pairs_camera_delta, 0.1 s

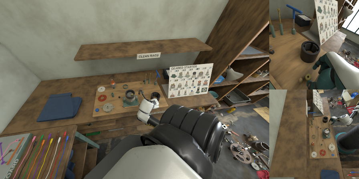R 129 125 763, -16 38 91, 89 -34 30, 20, tips 15 22 124, 15 72 125, 6 44 74, -10 40 66, -21 39 60. Base. Head -44 49. Camera 724, 0 -66 -75

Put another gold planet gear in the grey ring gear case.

position x=-2 y=-1 z=+1 rotation rx=+0.0 ry=-0.1 rz=-0.1 grip=+1 thumb thumb_x=+0 thumb_y=+0 thumb_z=+0 index index_x=+0 index_y=+0 index_z=+0 middle middle_x=+0 middle_y=+0 middle_z=+0 ring ring_x=+0 ring_y=+0 ring_z=+0 little little_x=+0 little_y=+0 little_z=+0 | base forward=+0 left=+0 turn_left=+0.0 | head pan=+0.1 tilt=+0.0
